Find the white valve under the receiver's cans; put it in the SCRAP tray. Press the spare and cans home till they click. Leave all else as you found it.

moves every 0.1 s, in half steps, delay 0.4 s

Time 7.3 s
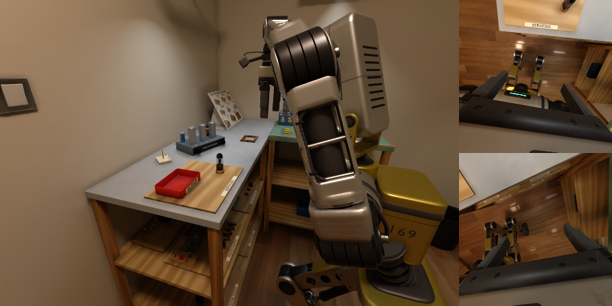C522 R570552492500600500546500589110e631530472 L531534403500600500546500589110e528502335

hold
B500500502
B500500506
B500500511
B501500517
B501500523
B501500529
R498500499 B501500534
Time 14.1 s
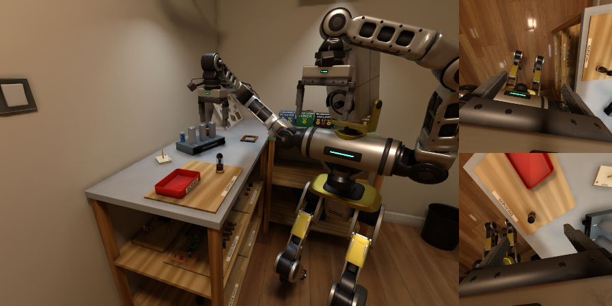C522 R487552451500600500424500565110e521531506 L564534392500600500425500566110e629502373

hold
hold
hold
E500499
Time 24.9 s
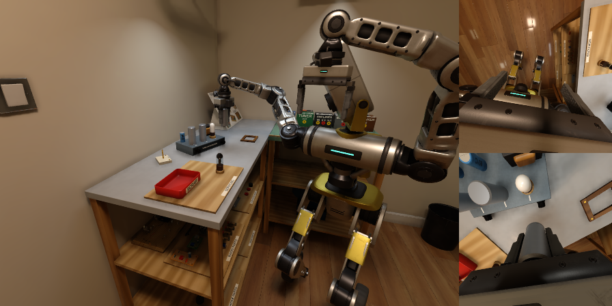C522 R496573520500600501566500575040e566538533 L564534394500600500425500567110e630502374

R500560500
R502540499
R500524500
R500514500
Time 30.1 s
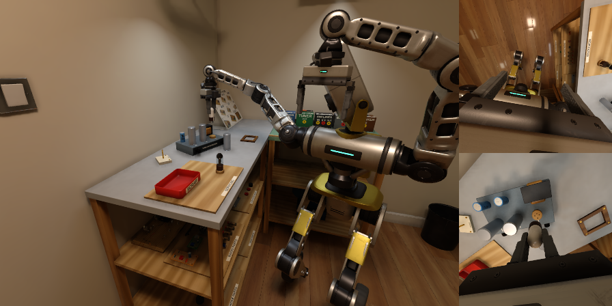C522 R475555532499600501565500576026e541529521 L564534394500600500425500567110e630502374

R480508397504478524500
R479508395504476524500
R478508393504476524500
R477510394504476524500
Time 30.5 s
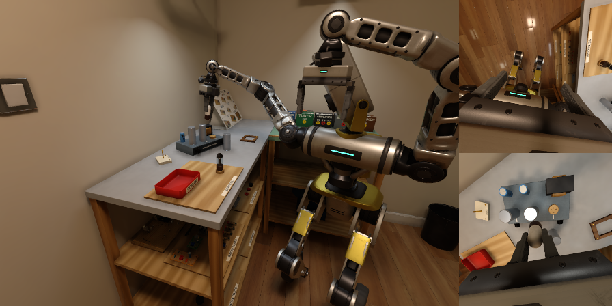C522 R471553516482598503552507585026e547529523 L564534394500600500426500567110e630502374

R477508394505476526500e470514500
R479508395505476526500
R479508395504478524500
R478506393504478524500
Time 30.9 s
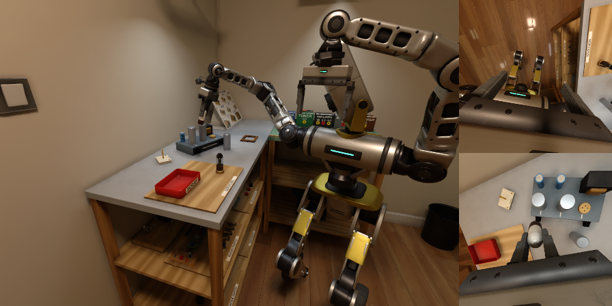C522 R467555492464593503534511593026e546529523 L564534394500600500425500567110e630502374

R478506393504476524500
R480506393504476524500
R481506394505476526500
R480508397505476526500
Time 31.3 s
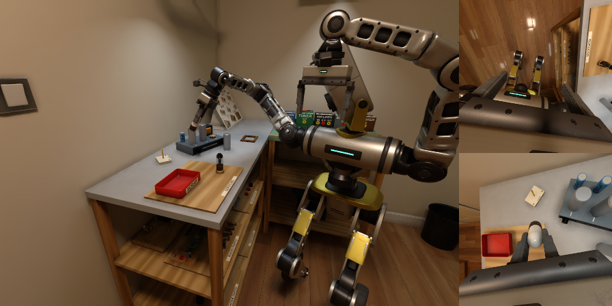C522 R462557469447585499515511598026e538529520 L564534394500600500425500567110e630502374

R482508411505476526500
R485510425505476526500
R487514437504476524500
R488524445505478521500
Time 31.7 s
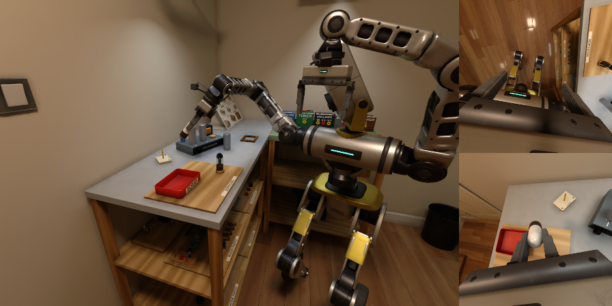C522 R458558445433573491495508600026e531525511 L564534394500600500425500567110e630502374

R489546443503488514500
R489570438
R493590449
R496596470
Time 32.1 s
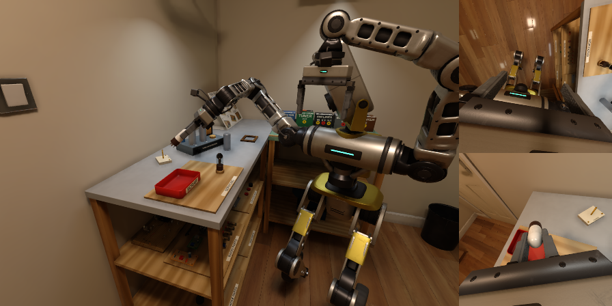C522 R455561429423560480476502597026e527524505 L564534394500600500425500567110e630502374

R498588488
R499578496
R500556500
R501534502
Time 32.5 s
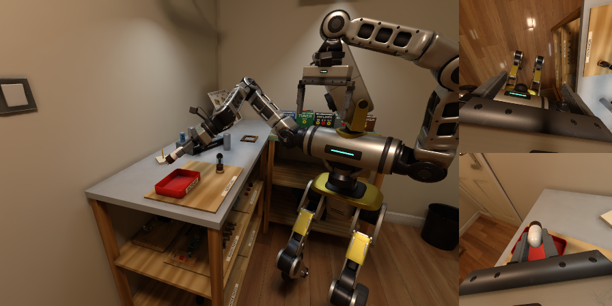C522 R453578417421557478473500596026e517525493 L564534394500600500425500567110e630502374

R501514502
hold
R500500500
hold
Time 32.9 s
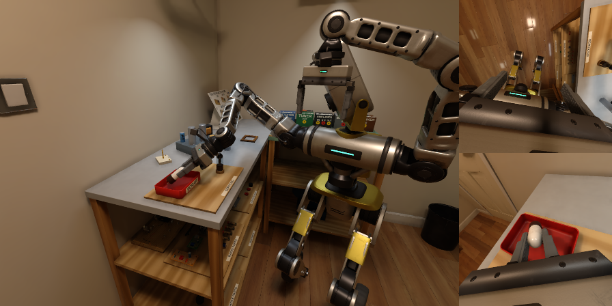C522 R453593416421557478473500596026e512529491 L564534394500600500426500567110e630502374

R500500500500500500522
hold
hold
hold
R500498500499500498500
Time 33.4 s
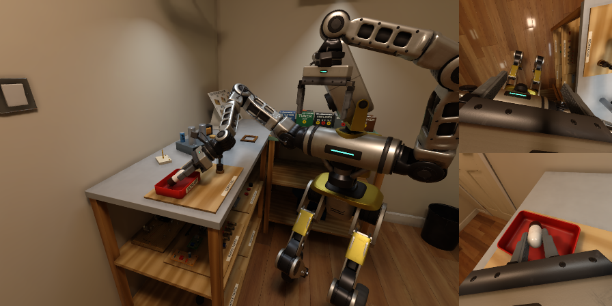C522 R453594416421557478473500596034e512530491 L564534394500600500425500567110e630502374

R505486502501504491500
R513474506501508483500
R522462507499514477500
R527456512499518473500
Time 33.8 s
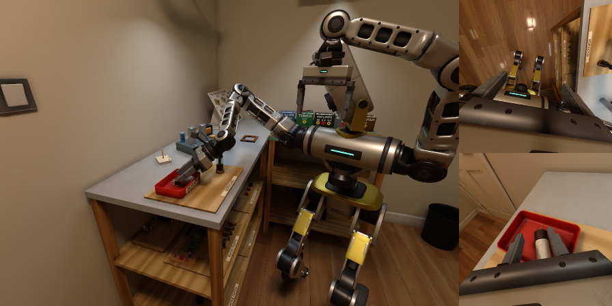C522 R453594416421557478473501596048e512530491 L564534394500600500425500567110e630502374

R534456520500518468500
R541462526500518468500
R541476528500518468500
R539488527500518468500
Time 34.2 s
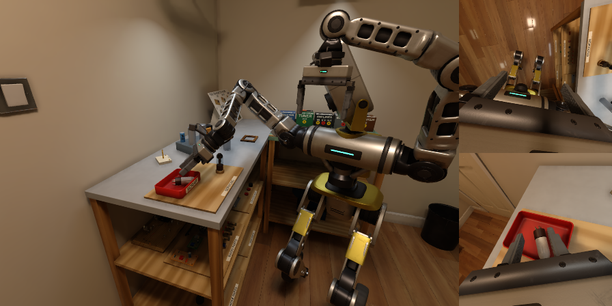C522 R457586418430569485483504599048e517523491 L564534394500600500425500567110e630502374

R539494533498518469500
R545496538498518469500
R550498542500518468500
R550500542500518468500
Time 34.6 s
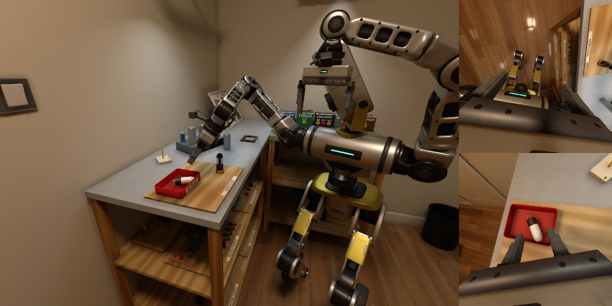C522 R466580424447584493498507600048e521521494 L564534394500600500425500567110e630502374

R551500544500518468500
R551498544500518468500
R553498543500518468500
R550498540500518468500
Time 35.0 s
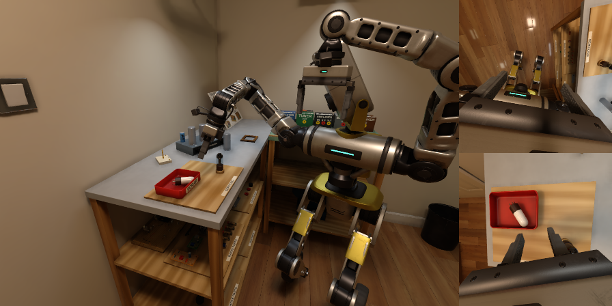C522 R477579433468595498514507599048e523524501 L564534394500600500425500567110e630502374

R541498533500514475500
R529498524500510481500
R515498514
R504500505501502497500
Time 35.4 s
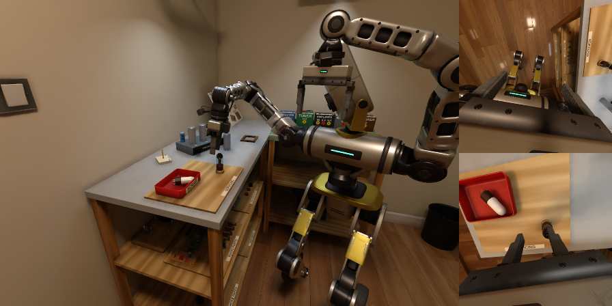C522 R488579443491600500528503596048e525528508 L564534394500600500425500567110e630502374

hold
hold
hold
hold
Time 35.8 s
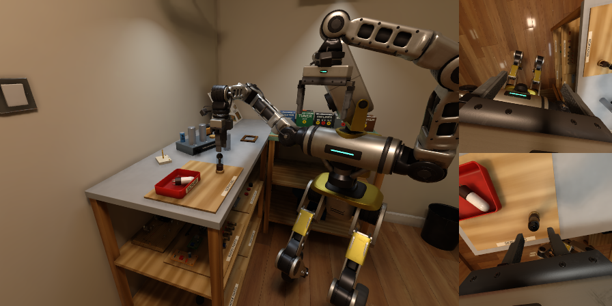C522 R492578446500600500533500595048e525530510 L564534394500600500425500567110e630502374

hold
R494516500500496500500
R489534499500494500500
R491544499
R496548499500498500500
R498556501e491516503
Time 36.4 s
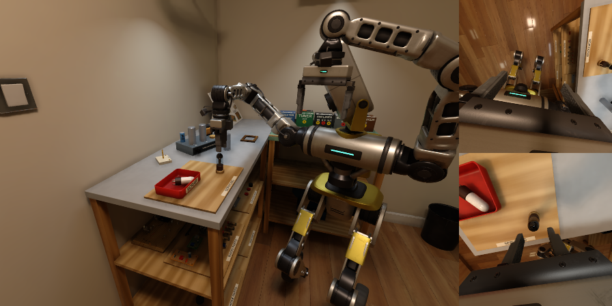C522 R492580446500600500532500595048e525530510 L565534394500600500425500567110e630502374

R500560500
R500550500
R500536500
R500518500
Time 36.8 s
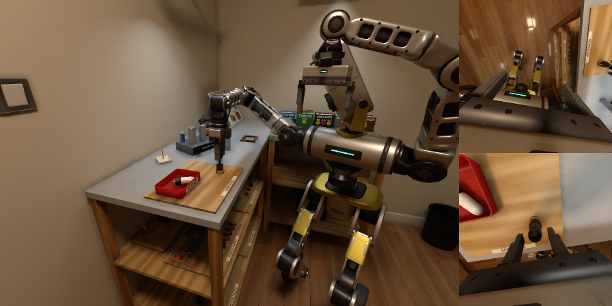C522 R490591446500600500530500596048e522534511 L564534394500600500425500567110e630502374

hold
hold
R500500500500500500460
R500500500500500500460
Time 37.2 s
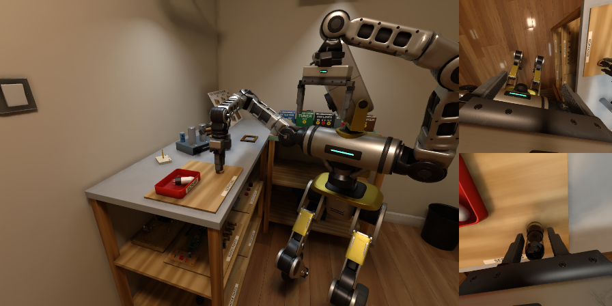C522 R490599446500600500530500595048e520537511 L564534394500600500425500567110e630502374

R500500500500500500460
R500500500500500500490
R500500500500500500490
R500500500500500500490
hold
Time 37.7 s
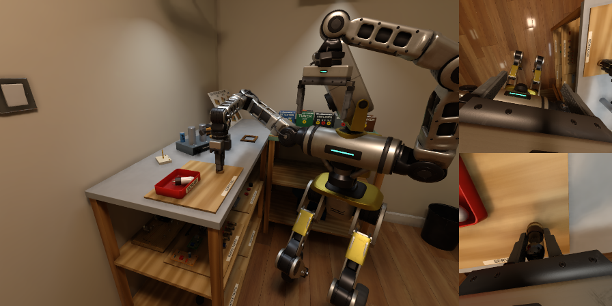C522 R490599446500600500530500595029e520537511 L564534394500600500425500567110e630502374

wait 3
R500476500
R500450500
R500424500
R499406504
R499398515
R497400528
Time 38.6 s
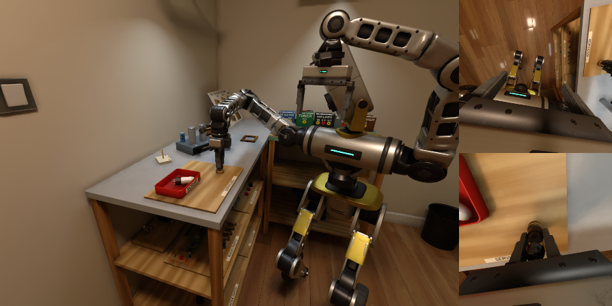C522 R490594446500600500530500595029e521535511 L564534394500600500425500567110e630502374

R491412549500502500500e529482509
R488428570502506499500e539480516
R485448587502512499500e546486524
R485468598502518499500e550492528
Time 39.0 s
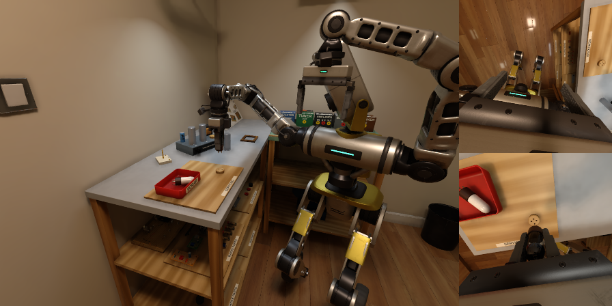C522 R490572449500600500530500596029e526529511 L564534394500600500425500567110e630502374

R483486605502520499500e550498529
R482496608501518502500e540510531
R482500608503514501500e530520532
R482502608502514499500e522520526
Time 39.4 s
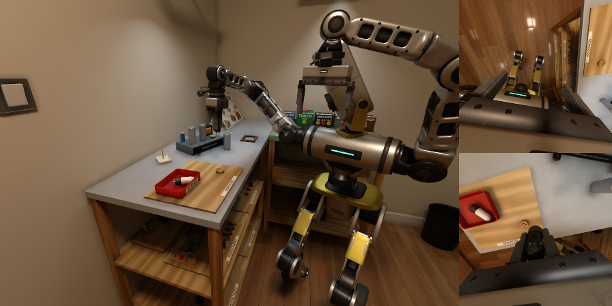C522 R487560467500600500538500593029e536527516 L564534394500600500425500567110e630502374

R482502608502514499500e525506517
R482502608503514501500e526494508
R482502608503514501500e515500506
R482502608502514499500e502508506
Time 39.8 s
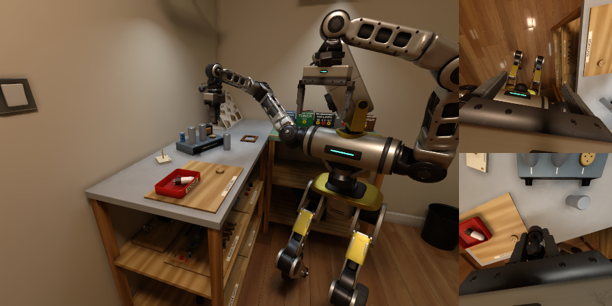C522 R483559491500600499548501587029e543530523 L564534394500600500426500567110e630502374

R482502608502514499500
R481506606503514501500
R482526595503514501500
R485552579502512499500
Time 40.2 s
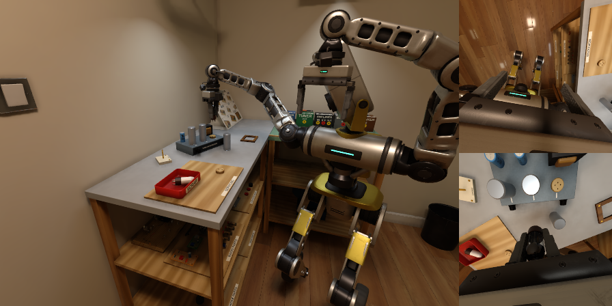C522 R480559515500600499557501582029e546531524 L564534394500600500425500567110e630502374

R491578547
R496592518
R497580503503500501500
R497558499
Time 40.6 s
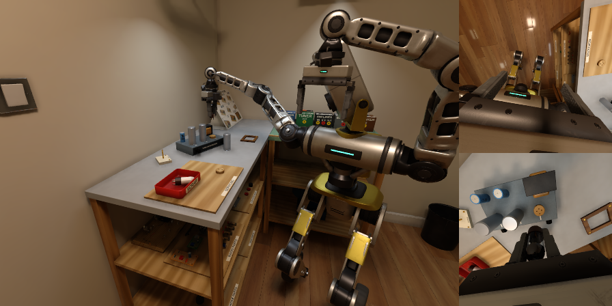C522 R477564535500600499565501576029e543535526 L564534394500600500425500567110e630502374

R499528498
R502508499
hold
hold
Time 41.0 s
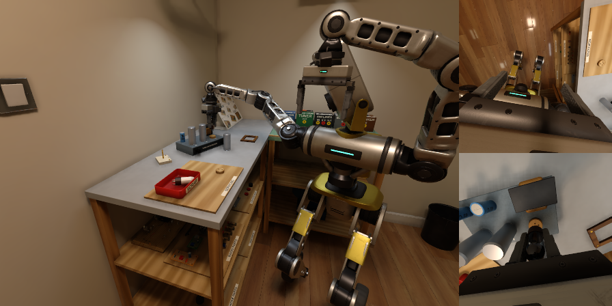C522 R476581537500600500566500575029e546542531 L564534394500600500425500567110e630502374

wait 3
R499508498
R499516498500498500500
R500516500
R502512499
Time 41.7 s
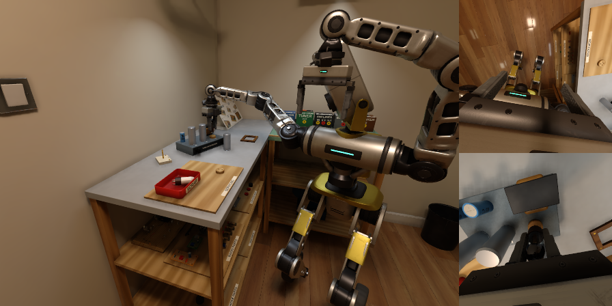C522 R476582537500600500566500575029e547542531 L564534394500600500425500567110e630502374

R502510499
R500510500
R500514500
R500518500
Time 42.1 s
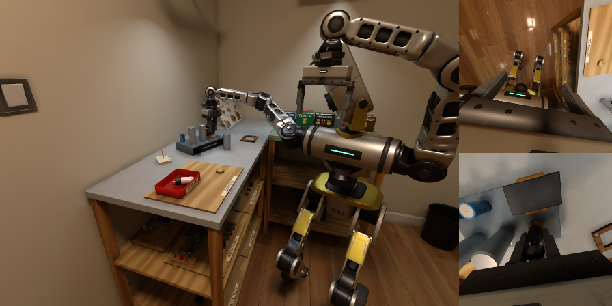C522 R476585537500600500565500576029e547543532 L564534394500600500425500567110e630502374

R500512500
hold
hold
R500514500
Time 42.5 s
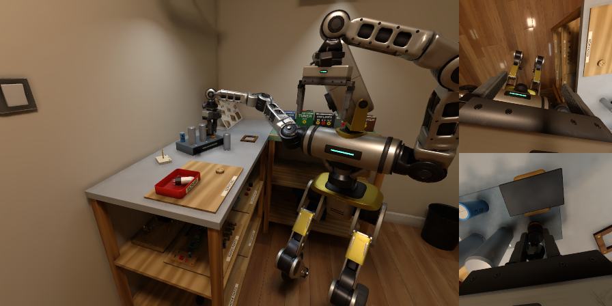C522 R476588537500600500565500576029e548544532 L564534394500600500425500567110e630502374

R500524500501500497500
R501534502501500496500
R501540502
R501540502500498494500
hold
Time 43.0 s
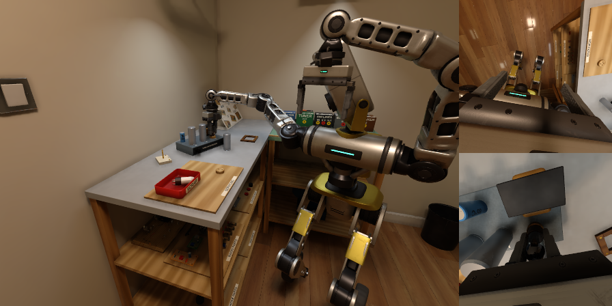C522 R476589537499600500565501576029e548544532 L565534394500600500425500567110e630502374

hold
R501530502
R498518501499500496500
R498508501499500498500
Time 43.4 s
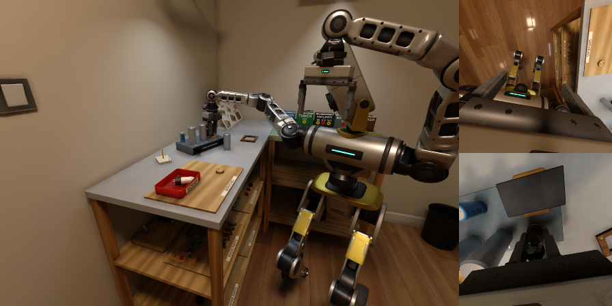C522 R476589537498600501565501576029e548544532 L565534393500600501425499567110e630502374

R499498503500500500500
hold
R499496503
hold
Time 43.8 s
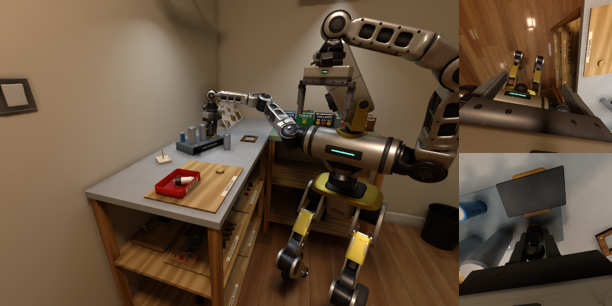C522 R476589537499600500565500576029e548544532 L565534394500600500426500567110e630502374

hold
R499496503500500500527
hold
R500498500500500500500
hold
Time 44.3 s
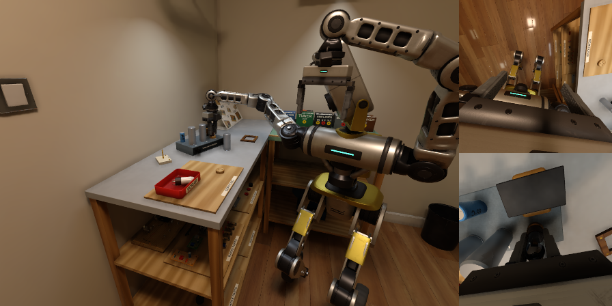C522 R476589537499600500565500576029e548544532 L564534394500600500426500567110e630502374

R501488497
R507464496
R523452482
R544458462
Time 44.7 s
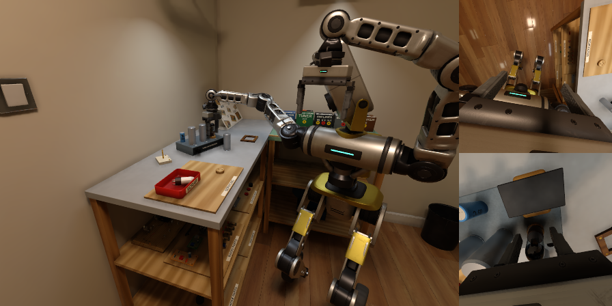C522 R476589537499600500565500576056e548544532 L564534394500600500425500567110e630502374

R562474445499500498500
R574490437
R569498441
R554502454
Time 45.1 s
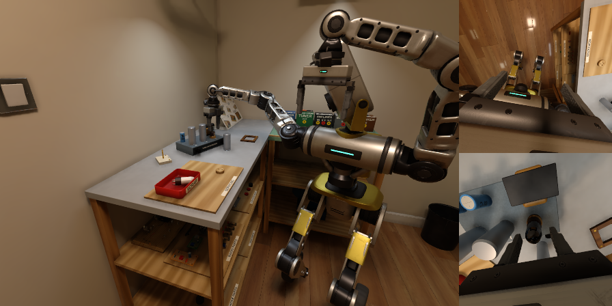C522 R481580533499600501565500576056e553540532 L564534394500600500425500567110e630502374

R534502469
R514502487
R503502497499500498500
hold
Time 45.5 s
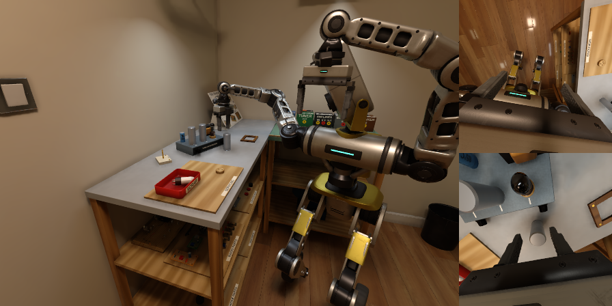C522 R495579521499600501565500576056e565539533 L564534394500600500425500567110e630502374

hold
hold
hold
hold
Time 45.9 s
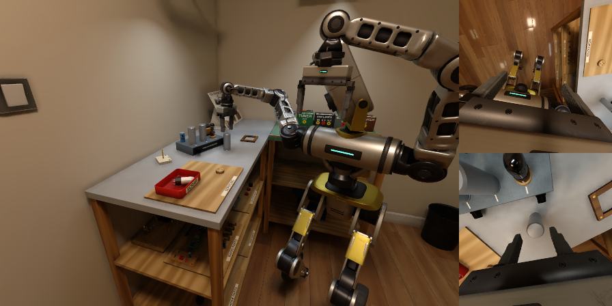C522 R497579519500600501566500576056e567539533 L564534394500600500425500567110e630502374

R500520500
R500542500
R500560500
R500570500e499540515
R499572498e498552520
R499570498e498540513
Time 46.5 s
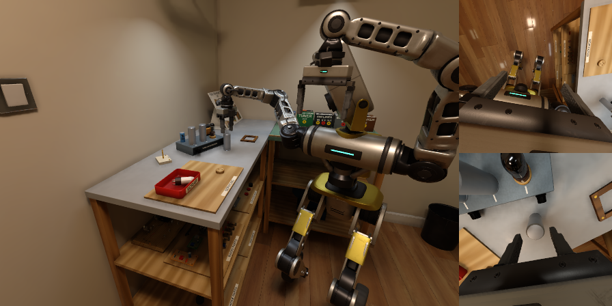C522 R497583519500600500566500576056e567540534 L564534394500600500425500567110e630502374

R500554500
R500536500
R500518500
hold
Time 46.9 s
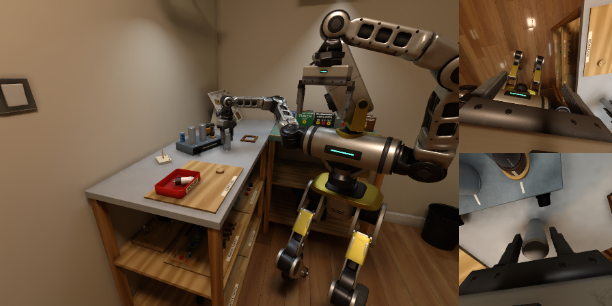C522 R497599519500600500566500576056e567549537 L564534394500600500426500567110e630502374

hold
hold
hold
R500500500500500500460
